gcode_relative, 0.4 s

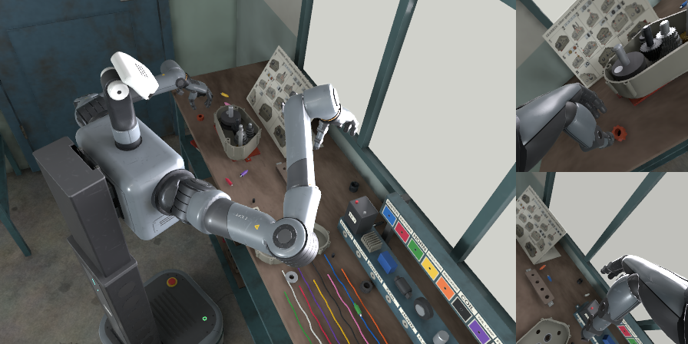R 517 -299 450, 0 0 -100, 100 0 0, 96, tips 17 -13 122, 29 106 123, 6 107 125, -18 107 121. L 589 407 77, 1 -1 -100, -94 34 -1, 39, tips 17 -19 124, 26 -74 125, 6 -74 125, -13 -41 67. Base. Camera -293 -779 1303, 49 45 -75, 72 -69 5

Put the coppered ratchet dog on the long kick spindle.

T2 G91 G1 X-3.2 Y1.9 Z-30.1 A0.0 B0.0 C0.0 S38.7
